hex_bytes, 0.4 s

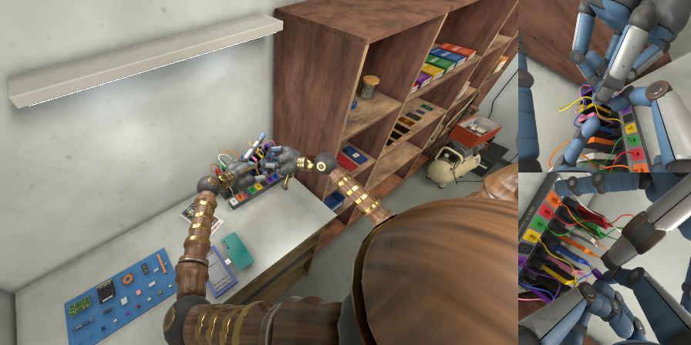R -1 750 748, -80 39 45, -12 -85 52, 0, tips 0 33 117, 10 0 176, 0 -8 151, -10 0 176. L -25 756 725, 59 39 71, 78 -4 -63, 29, tips 0 24 163, 144 0 159, 0 -24 163, -146 0 158. Base. Camera 1020, -2 74 67, 100 3 0

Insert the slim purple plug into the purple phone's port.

73A83981A80777F7C3FFF8008008008008008008008008008008008006867D548870267BB8ED97800800800800800800800800800800800800800800800
